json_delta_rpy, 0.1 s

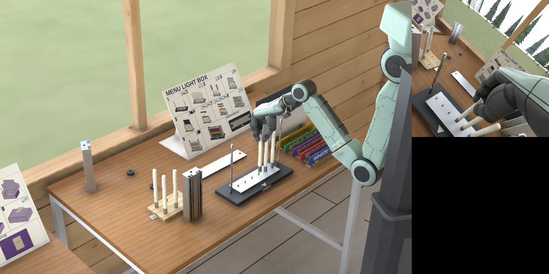R 448 306 204, 5 7 -100, 70 71 8, 3, tips 19 43 148, 31 65 150, 8 65 149, -13 52 67. Base. Camera -1341 904 1344, 84 -18 -52, -21 -98 -1

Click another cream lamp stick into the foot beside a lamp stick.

{"arm": {"position": {"x": 0.3, "y": 1.9, "z": 0.2}, "grip": 0.00}}
